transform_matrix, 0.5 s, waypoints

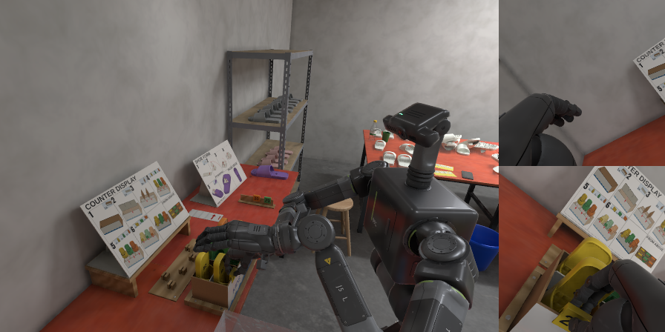R 538 8 140, 25 -6 -97, 92 -28 26, 6, tips 15 36 124, 23 57 125, 6 58 125, -10 43 56, -22 42 51. L 531 256 425, 57 -6 -82, -82 9 -57, 96, tips 15 12 123, 21 -106 124, 4 -106 125, -13 -107 122, -28 -104 102. Base. Camera 449 760 867, 5 -92 -40, -100 -6 2
right matrix: 0.287 0.925 0.249 0.538 0.958 -0.281 -0.059 0.008 0.015 0.256 -0.967 0.140; gripper: 0.006; thumb: 0.015 0.036 0.124; index: 0.023 0.057 0.125; middle: 0.006 0.058 0.125; ring: -0.010 0.043 0.056; little: -0.022 0.042 0.051
left matrix: -0.105 -0.816 0.569 0.531 -0.994 0.087 -0.059 0.256 -0.001 -0.572 -0.820 0.425; gripper: 0.096; thumb: 0.015 0.012 0.123; index: 0.021 -0.106 0.124; middle: 0.004 -0.106 0.125; ring: -0.013 -0.107 0.122; little: -0.028 -0.104 0.102
base: 0.000 0.000 0.000

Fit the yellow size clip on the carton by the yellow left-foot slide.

right matrix: 0.287 0.925 0.250 0.538 0.958 -0.282 -0.060 0.009 0.015 0.256 -0.967 0.129; gripper: 0.000; thumb: 0.016 0.046 0.121; index: 0.023 0.052 0.123; middle: 0.006 0.054 0.124; ring: -0.011 0.042 0.056
left matrix: -0.105 -0.816 0.569 0.531 -0.994 0.087 -0.058 0.256 -0.002 -0.572 -0.820 0.425
